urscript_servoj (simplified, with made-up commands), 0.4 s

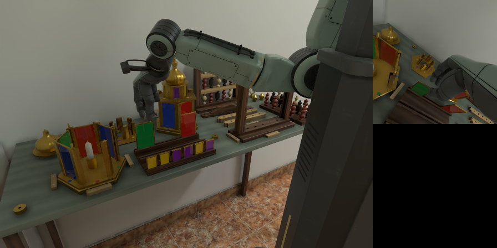R joints -88 5 103 -29 -84 49, 182 495 144, 0 0 -100, 81 59 0, 18, tips 20 38 149, 30 74 150, 8 75 150, -13 48 80. Torso joints 753. Base. Camera -457 284 423, 89 12 -43, 13 -99 -1
servoj([-1.5375, 0.0839, 1.7953, -0.5010, -1.4641, 0.8578])
rq_move(216)
set_thumb([0.020, 0.038, 0.149])
set_index([0.030, 0.074, 0.150])
set_middle([0.008, 0.075, 0.150])
set_ring([-0.013, 0.048, 0.080])
set_torso([0.753])
set_base([0.000, 0.000, 0.0000])

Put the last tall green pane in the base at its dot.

servoj([-1.5550, 0.0958, 1.6999, -0.5121, -1.3985, 0.9129])
set_index([0.030, 0.075, 0.150])
set_base([0.000, 0.000, -0.0005])
